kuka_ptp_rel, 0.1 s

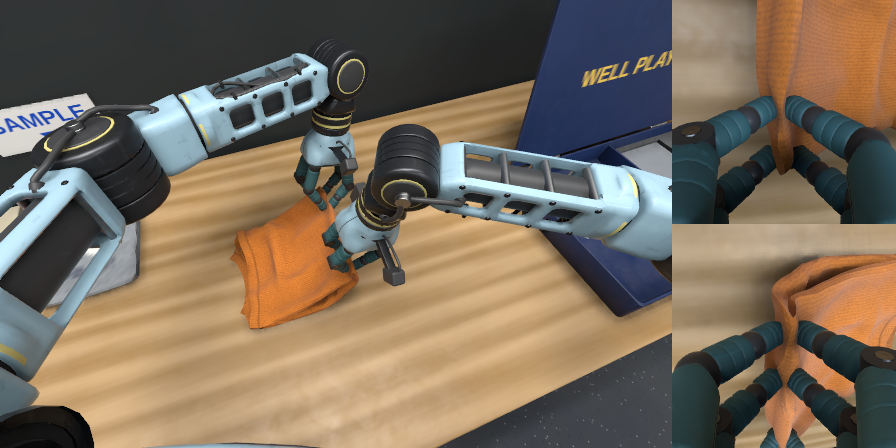R joints 77 28 -85 114 -104 79 151, 393 13 902, 8 24 -97, -43 88 19, 2, tips 19 -6 130, 19 12 131, -19 9 132, -19 -8 132. L joints 80 12 -82 63 85 -104 -12, 509 70 900, -23 9 -97, -43 88 19, 0, tips 19 6 131, 19 -10 132, -19 -9 131, -19 11 131. Torso joints 668. Base. Head 6 54. Camera 127 7 1357, 58 6 -81, 10 -100 0

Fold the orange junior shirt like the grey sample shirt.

R: PTP_REL {A1 1.28, A2 -1.51, A3 0.51, A4 -0.35, A5 0.77, A6 1.76, A7 1.04}
R: GRIP(0.0)
L: PTP_REL {A1 0.34, A2 1.68, A3 1.05, A4 2.44, A5 0.51, A6 -0.33, A7 0.74}
L: GRIP(0.0)
